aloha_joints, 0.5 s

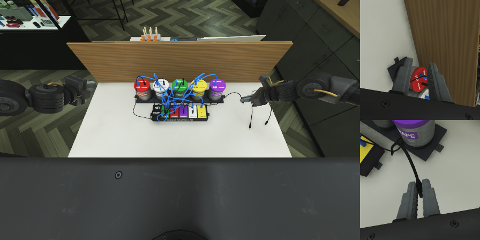R joints 78 68 -104 105 -32 -3 -104, 532 -363 146, 41 41 -81, 72 -70 1, 9. L joints 71 82 -87 132 -29 -45 -3, 516 420 269, 81 -1 -59, 54 -41 74, 25. Torso joints 829. Base. Head 0 63. Camera 113 0 704, 46 0 -89, 0 -100 0
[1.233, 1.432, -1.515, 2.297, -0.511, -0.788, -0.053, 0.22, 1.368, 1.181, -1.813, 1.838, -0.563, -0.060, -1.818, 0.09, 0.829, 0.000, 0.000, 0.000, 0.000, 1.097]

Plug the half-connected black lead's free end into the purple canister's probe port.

[1.234, 1.431, -1.514, 2.295, -0.514, -0.786, -0.052, 0.22, 1.058, 1.082, -1.720, 1.692, 0.234, 0.034, -1.866, 0.00, 0.828, 0.000, 0.000, 0.000, 0.000, 1.097]
